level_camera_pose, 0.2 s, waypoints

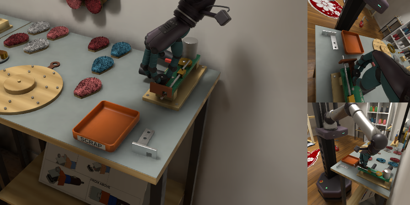R 37 442 701, -1 100 0, -90 -1 -43, 20, tips 14 28 124, 24 63 125, 6 63 125, -10 43 56, -22 42 51. Base. Camera 519, 2 60 80, 100 -4 0
R509610425499600500410499457020t500500500i500500500m500500500r500500500l500500500 B500500500

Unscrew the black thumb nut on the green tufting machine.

R509610425500600501400500496027t500496500i500505500m500505500l501500501
